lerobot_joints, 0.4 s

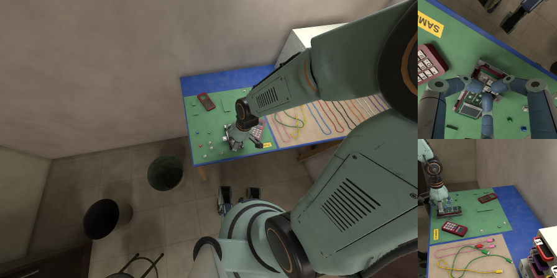R joints -18 10 135 -7 25 -80, 292 99 31, 0 0 -100, -23 97 0, 16, tips 0 -16 131, 13 7 131, -14 8 133. Torso joints 217. Base. Camera 34 212 619, 41 2 -91, 5 -100 0
{"j1.pos": -17.5, "j2.pos": 10.0, "j3.pos": 135.1, "j4.pos": -7.4, "j5.pos": 25.4, "j6.pos": -79.5, "grip.pos": 11, "thumb_x.pos": 0.0, "thumb_y.pos": -15.7, "thumb_z.pos": 130.8, "index_x.pos": 13.2, "index_y.pos": 7.4, "index_z.pos": 130.8, "middle_x.pos": -14.4, "middle_y.pos": 8.4, "middle_z.pos": 132.9, "t1.pos": 217.0, "forward.pos": 0.0, "left.pos": 0.0, "turn_left.pos": 0.0}

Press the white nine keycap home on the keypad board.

{"j1.pos": -17.4, "j2.pos": 11.2, "j3.pos": 135.2, "j4.pos": -7.4, "j5.pos": 24.3, "j6.pos": -79.5, "grip.pos": 18, "thumb_x.pos": 0.0, "thumb_y.pos": -22.5, "thumb_z.pos": 137.8, "index_x.pos": 20.2, "index_y.pos": 11.9, "index_z.pos": 137.8, "middle_x.pos": -14.2, "middle_y.pos": 8.4, "middle_z.pos": 132.9, "t1.pos": 216.6, "forward.pos": -0.1, "left.pos": 0.0, "turn_left.pos": 0.0}
